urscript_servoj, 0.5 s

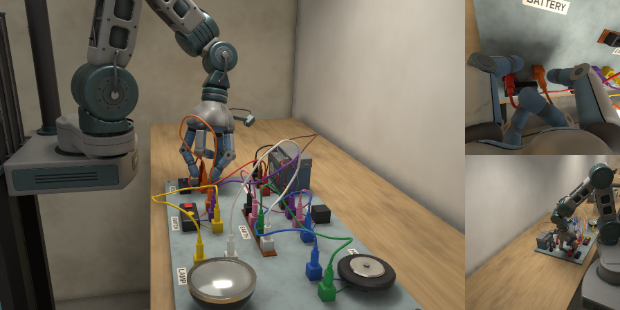R joints 64 -89 7 136 23 53 130, 336 -159 915, -18 -34 -92, -50 -77 39, 9, tips 0 -51 157, 23 0 157, 0 -23 109, -22 0 157. Torso joints 592. Base. Camera 250 -1026 1247, 16 93 -32, 99 -17 1
servoj([1.1248, -1.5459, 0.1226, 2.3821, 0.4051, 0.9208, 2.2689])
rq_move(241)
set_thumb([0.000, -0.051, 0.157])
set_index([0.023, 0.000, 0.157])
set_middle([0.000, -0.023, 0.109])
set_ring([-0.022, 0.000, 0.157])
set_torso([0.592])
set_base([0.000, 0.000, 0.0000])

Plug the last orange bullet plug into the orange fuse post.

servoj([1.1119, -1.5489, 0.0963, 2.3687, 0.4212, 0.9611, 2.2613])
rq_move(240)
set_index([0.022, 0.000, 0.157])
set_middle([0.000, -0.023, 0.110])
set_ring([-0.023, 0.000, 0.157])
set_base([0.000, 0.000, 0.0001])
